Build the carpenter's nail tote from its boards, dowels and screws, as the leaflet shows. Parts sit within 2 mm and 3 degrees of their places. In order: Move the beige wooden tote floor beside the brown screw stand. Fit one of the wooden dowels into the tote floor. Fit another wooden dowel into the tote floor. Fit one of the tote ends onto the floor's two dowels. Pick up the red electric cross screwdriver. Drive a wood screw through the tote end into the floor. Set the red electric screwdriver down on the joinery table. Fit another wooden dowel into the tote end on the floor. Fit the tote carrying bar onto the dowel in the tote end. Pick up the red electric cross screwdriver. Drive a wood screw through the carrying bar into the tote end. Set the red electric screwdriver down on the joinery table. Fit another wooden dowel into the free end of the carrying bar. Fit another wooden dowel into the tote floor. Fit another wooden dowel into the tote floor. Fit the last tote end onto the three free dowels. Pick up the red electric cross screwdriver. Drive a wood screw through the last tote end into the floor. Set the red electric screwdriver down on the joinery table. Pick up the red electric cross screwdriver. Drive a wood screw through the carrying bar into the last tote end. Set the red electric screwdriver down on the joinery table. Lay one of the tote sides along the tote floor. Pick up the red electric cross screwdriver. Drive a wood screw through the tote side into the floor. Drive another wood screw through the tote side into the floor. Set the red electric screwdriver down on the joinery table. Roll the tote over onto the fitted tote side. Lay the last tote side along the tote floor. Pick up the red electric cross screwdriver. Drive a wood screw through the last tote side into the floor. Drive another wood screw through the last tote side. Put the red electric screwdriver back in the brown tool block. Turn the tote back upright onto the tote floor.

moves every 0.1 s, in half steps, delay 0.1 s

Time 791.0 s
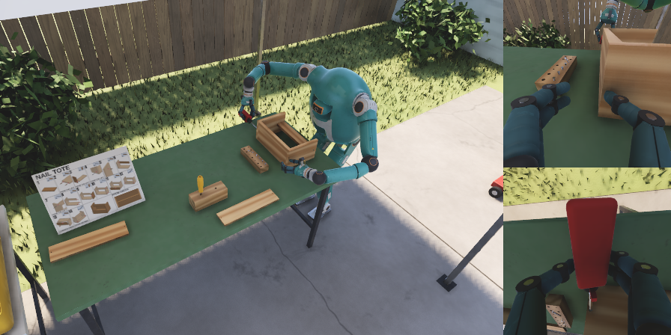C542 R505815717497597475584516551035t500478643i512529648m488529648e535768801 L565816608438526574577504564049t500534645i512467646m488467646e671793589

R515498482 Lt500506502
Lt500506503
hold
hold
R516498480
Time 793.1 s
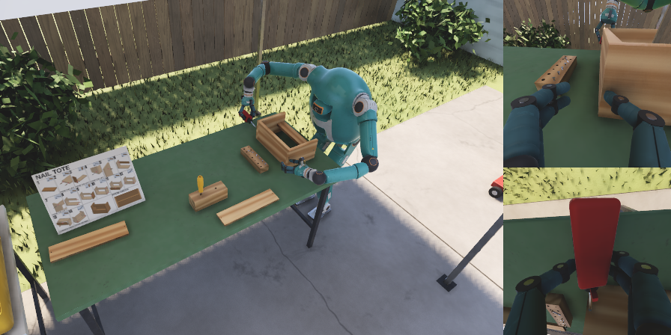C542 R505815717497597474584516552035t500479642i512530648m488530648e535768801 L565816608438526574577504564049t500534645i512467646m488467646e671793589

R515496482
hold
R516496480
L486500524t500507503
hold
R518498481t500534482m500462483
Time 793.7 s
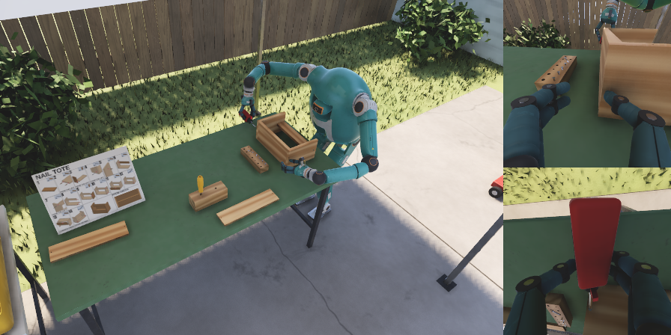C542 R505815717497597474584517552035t500479642i512530648m488530648e535768801 L565816608438526574577504563049t500533645i512467646m488467646e671793589

Lt500507503
hold
hold
hold
hold
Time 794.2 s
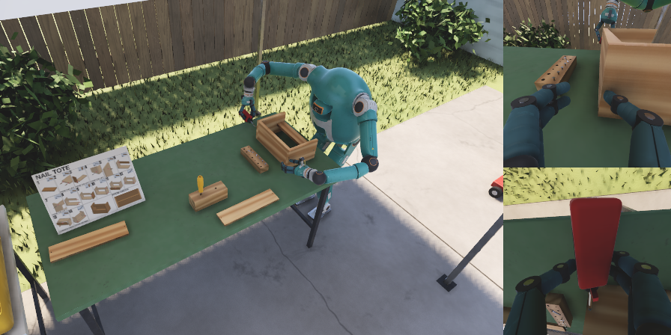C542 R506815717497597474584517552035t500479642i512530648m488530648e535768801 L565816608438526574577504563049t500533645i512467646m488467646e671793589

hold
R513500484497498493500 L488500520
R510500488497498495500 L491500515
R509498493499498496500 L494500509
R507498497500500498500 L497500504t500507501
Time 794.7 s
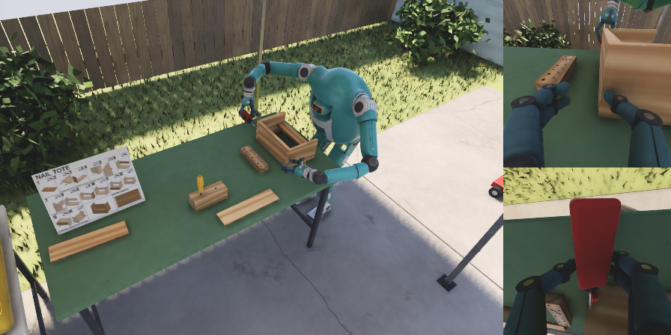C542 R506815717496596474584517551035t500479642i512530648m488530648e536768801 L565816608438526574577504564050t500534646i512467646m488467646e671793589

R502498500 L500500500
R499498506502500500500 L503500496
R494498513
R488498520 L502500498t500498499
R486498524t500536481i500464485m500464485 Lt500495498
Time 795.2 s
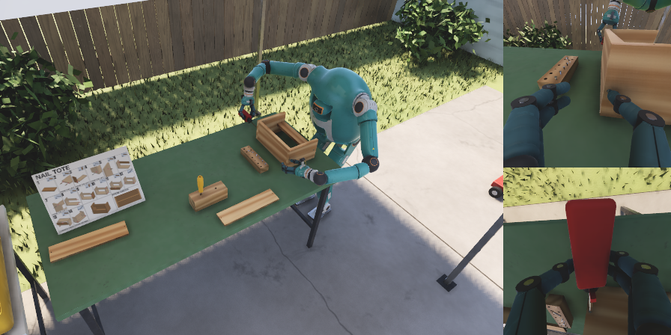C542 R504815719496597474584517551035t500477643i512529648m488529647e536766803 L565816607436526573576504565055t500539647i512467646m488467646e672794590

R488498522
R494498511
R497498504t500537480 Lt500499500
hold
hold
R497480508
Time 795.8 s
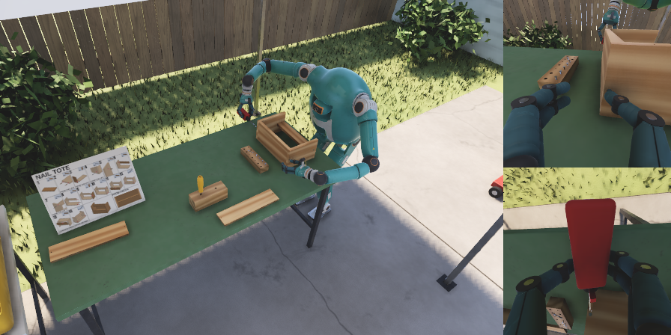C542 R503815722496597474584517551035t500477643i512529648m488529647e537765805 L565816607436526573576504565050t500535645i512467646m488467646e673794590

R492464513
R485464504500508498500
R480476486501518496500
R477490468499526494500
R477502454499532494500
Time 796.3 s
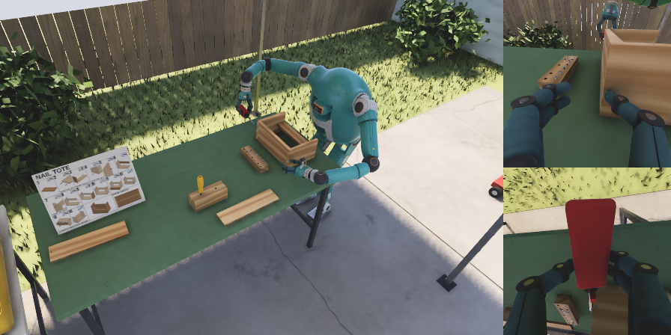C542 R499809721496597475589515544035t500477643i512529648m488529647e535764801 L565816607436526573576504565050t500534645i512467646m488467646e673794590

R477510447499536496500
R477510447499536496500
R477510447499536494500
R477510447499536494500
R477510447499536494500
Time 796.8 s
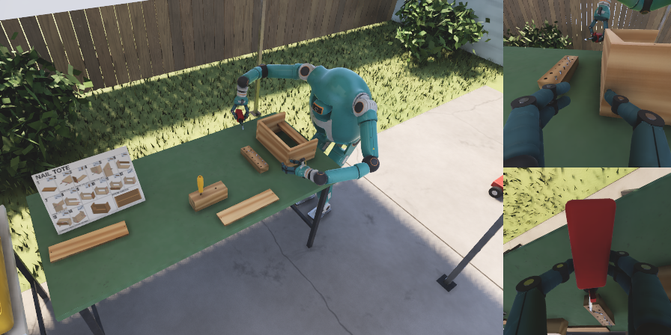C542 R493812707494597476599510512035t500477643i512529648m488529647e528771786 L565816607436526573576504565050t500534645i512467646m488467646e673794590

R475510447499536494500
R475510447499536494500
R477510447499538494500
R477510447499538496500
R477508447499536496500
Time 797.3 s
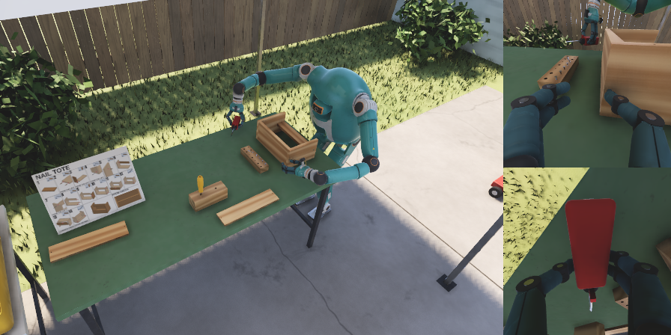C542 R486815693492597477597503477035t500477643i512529648m488529647e525775769 L565816607436526573576504565050t500534645i512467646m488467646e673794590

R477510447499534494500
R477510447499536494500
R477510447499536494500
R475508447499536496500
R475508447499536496500
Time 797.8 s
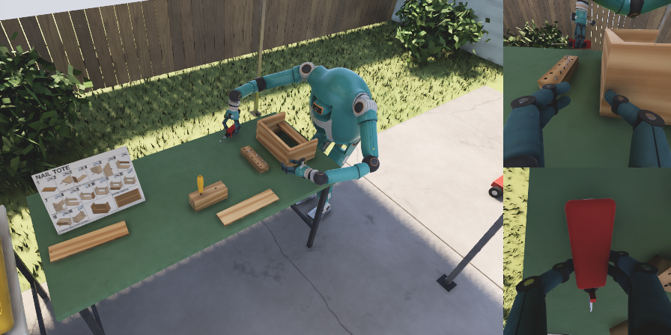C542 R479818678490597479585497447035t500477643i512529647m488529647e524776751 L565816607436526573576504565050t500534645i512467646m488467646e673794590

R477510447499536494500
R477510447499536494500t500537479i500465486m500464486
R476510449499536496500
R481516458499528496500
R487524469498520498500
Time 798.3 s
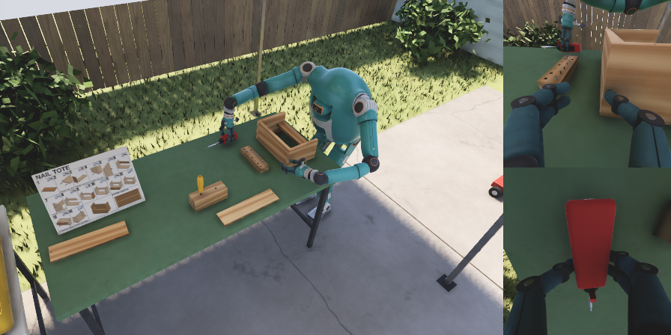C542 R473822664490598482562492422035t500477643i512529648m488529647e526772731 L565816607436526573576504565050t500534645i512467646m488467646e673794590

R494530485500510500500
R499528496
R500522500500500500500
R500518502
hold
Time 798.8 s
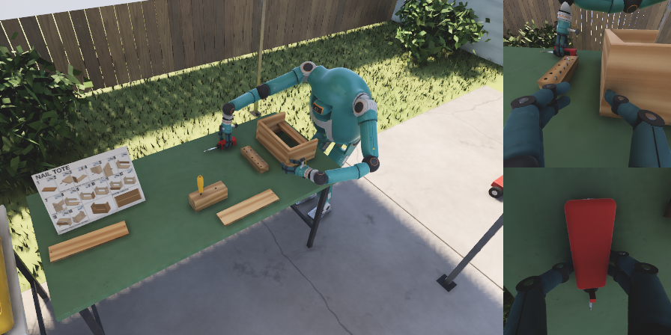C542 R471827661489598482556491418035t500477643i512529647m488529647e528772727 L566815607436526573576504565050t500534645i512467646m488467646e673794590

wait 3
R500520502t500530485i500473491m500472491
Rt500511496i500490498m500490498
Rt500499500i500501500m500501500
Rt500498500i500502500m500502500
Rt500497500i500503500m500503500
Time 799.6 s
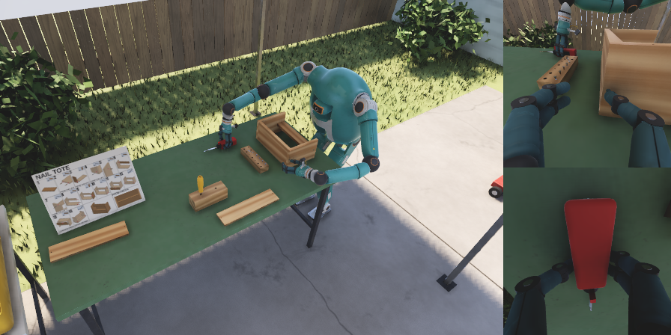C542 R471828661489598482557491418038t500476643i512531647m488531647e528773727 L566816607436526573576504565050t500534645i512467646m488467646e673794590

Rt500496500i500504500m500503500
Rt500485502i500512500m500511499
Rt500481503i500513500m500509499
Rt500478503i500513500
Rt500479503i500503500m500502500
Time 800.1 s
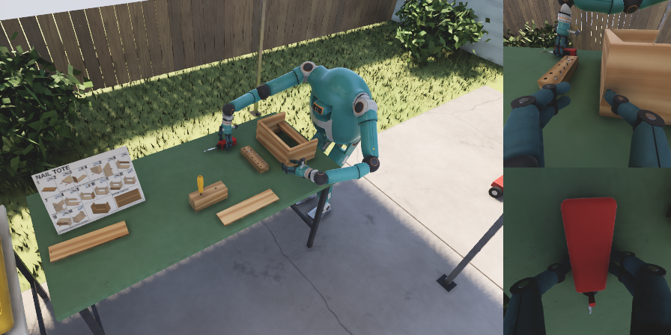C542 R472828660489598482557491418057t500467644i512542647m488540647e528772726 L566816607436526573576504565050t500534645i512467646m488467646e673794590

Rt500481502i500498500
Rt500484501
R499516508
hold
Rt500493500
